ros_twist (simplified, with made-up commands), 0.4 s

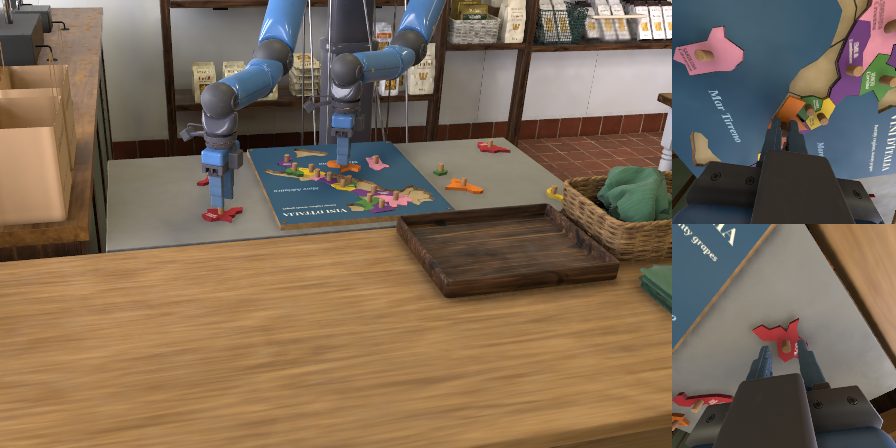R 522 -547 32, 0 0 -100, 79 -61 0, 38. L 415 -218 51, 0 0 -100, 86 -50 0, 12. Base. Camera 2025 -867 719, -84 33 -44, 35 94 4

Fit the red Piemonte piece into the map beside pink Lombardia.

right_twist: {linear: {x: 0.001, y: -0.007, z: -0.002}, angular: {x: 0.00, y: 0.00, z: 0.03}}
right_gripper: {position: 0.038}
left_twist: {linear: {x: -0.003, y: -0.010, z: -0.003}, angular: {x: 0.00, y: 0.00, z: 0.02}}
left_gripper: {position: 0.000}
cmd_vel: {linear: {x: 0.000, y: 0.000}, angular: {z: 0.000}}
